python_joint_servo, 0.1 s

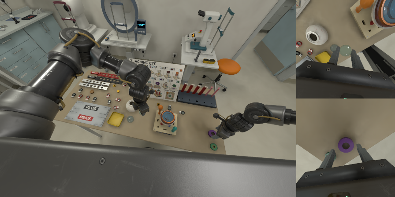R joints 78 68 -124 117 -49 -23 78, 321 -436 898, 0 0 -100, 81 -59 0, 67. L joints 91 7 -111 117 -71 -8 142, 388 65 1013, 0 0 -100, -83 -55 0, 35. Torso joints 896. Base. Camera 120 5 1579, 54 4 -84, 7 -100 0
right.servo_j([1.355, 1.179, -2.166, 2.040, -0.860, -0.405, 1.369])
right.gripper.move(0.067)
left.servo_j([1.591, 0.117, -1.934, 2.039, -1.238, -0.137, 2.478])
left.gripper.move(0.035)
torso.move(0.896)
base.move(0.000, 0.000, 0.000)

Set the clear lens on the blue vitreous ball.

right.servo_j([1.350, 1.177, -2.167, 2.036, -0.854, -0.406, 1.365])
left.servo_j([1.614, -0.061, -1.917, 1.903, -1.226, -0.069, 2.527])
left.gripper.move(0.030)
torso.move(0.898)
